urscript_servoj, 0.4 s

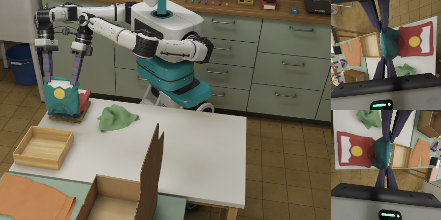R joints 91 33 -69 80 92 -82 -83, 598 -98 201, 27 41 -87, 69 54 47, 7. L joints 111 1 -93 81 82 -98 28, 527 -16 201, 45 20 -87, -65 -59 -47, 8. Torso joints 282. Base. Camera 1249 1364 1184, -54 -60 -59, -76 65 3
servoj([1.5889, 0.5732, -1.2065, 1.3944, 1.6010, -1.4318, -1.4513]) # right
rq_move(241) # right
servoj([1.9295, 0.0144, -1.6147, 1.4172, 1.4295, -1.7032, 0.4881]) # left
rq_move(239) # left
set_torso([0.282])
set_base([0.000, 0.000, 0.0000])

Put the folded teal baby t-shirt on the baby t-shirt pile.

servoj([1.5275, 0.6874, -1.1926, 1.5515, 1.5909, -1.3820, -1.4209]) # right
rq_move(244) # right
servoj([1.9125, -0.0421, -1.6327, 1.4531, 1.4107, -1.7189, 0.5737]) # left
rq_move(242) # left
set_base([0.000, 0.000, 0.0004])
